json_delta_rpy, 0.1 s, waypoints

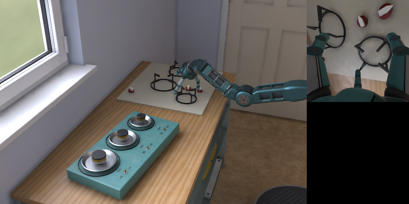R 718 258 87, 44 -10 -89, -87 19 -45, 148, tips 0 -83 153, 72 42 153, -72 42 153. Base. Camera -664 1452 1004, 71 -50 -49, -58 -81 -1

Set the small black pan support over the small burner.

{"arm": {"position": {"x": 0.2, "y": 0.2, "z": -13.6}, "rotation": {"roll": 0.0, "pitch": -0.1, "yaw": 0.0}, "grip": 0.99, "thumb": {"thumb_x": 0.0, "thumb_y": 0.1, "thumb_z": 0.0}, "index": {"index_x": -0.2, "index_y": 0.2, "index_z": 0.1}, "middle": {"middle_x": 0.2, "middle_y": 0.2, "middle_z": 0.1}}, "base": {"forward": -0.8, "left": 0.0, "turn_left": 0.0}}
